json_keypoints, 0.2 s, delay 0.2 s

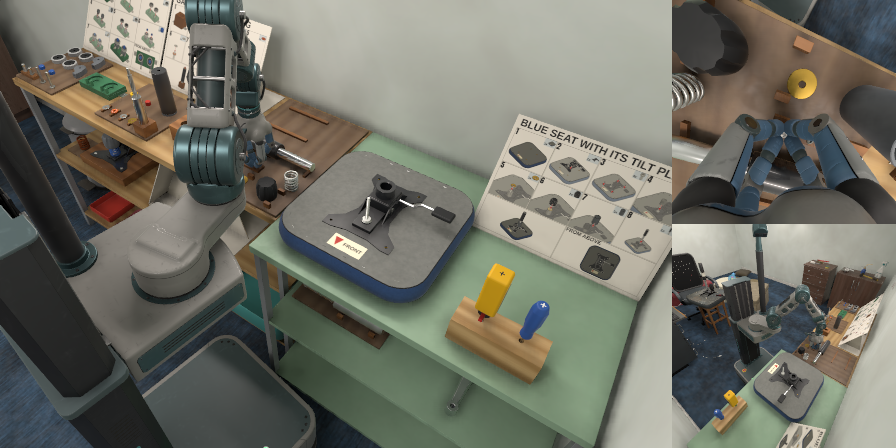R 491 282 38, 0 0 -100, 25 97 0, 7, tips 0 -12 157, 12 0 157, 0 14 157, -15 0 157. Base. Camera -169 -617 921, 52 46 -72, 68 -73 2
{"arm": {"points": [490.5, 282.3, 158.0, 487.1, 268.7, 38.1, 494.0, 295.0, 38.0], "thumb": [0.0, -12.1, 157.1], "index": [12.4, 0.0, 157.0], "middle": [0.0, 14.1, 157.1], "ring": [-15.1, 0.0, 156.7]}, "base": [0.0, 0.0, 0.000]}

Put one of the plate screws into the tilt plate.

{"arm": {"points": [501.1, 258.7, 206.7, 497.4, 248.4, 86.8, 503.3, 267.5, 86.6], "thumb": [0.0, -10.5, 156.8], "index": [11.4, 0.0, 156.7], "middle": [0.0, 10.1, 154.9], "ring": [-14.3, 0.0, 155.9]}, "base": [-0.1, 0.0, 0.000]}
